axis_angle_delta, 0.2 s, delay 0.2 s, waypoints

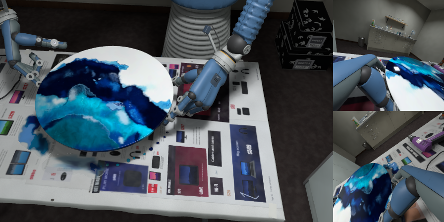R 699 -589 865, 3 87 -50, 82 -31 -48, 109, tips 26 -18 196, 25 165 198, 10 70 120, -19 65 107. L 800 -127 823, -3 -74 -67, -100 4 0, 110, tips 26 18 196, 27 -167 197, 10 -70 120, -18 -64 107. Camera 1471 -95 1651, -60 -4 -80, -7 100 1

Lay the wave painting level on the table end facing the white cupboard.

right position: 0.4 0.8 1.7; rotation: 0.60 0.17 0.78 0.7; gripper: 10.9; thumb: 0.0 0.0 0.0; index: 0.1 0.3 -0.1; middle: 0.0 0.0 0.0; ring: 0.0 -0.1 0.0
left position: 0.1 -0.6 1.7; rotation: -0.14 -0.37 0.92 0.6; gripper: 11.0; thumb: 0.0 0.0 0.0; index: 0.1 0.0 0.0; middle: 0.0 0.0 0.0; ring: 0.0 0.0 0.0
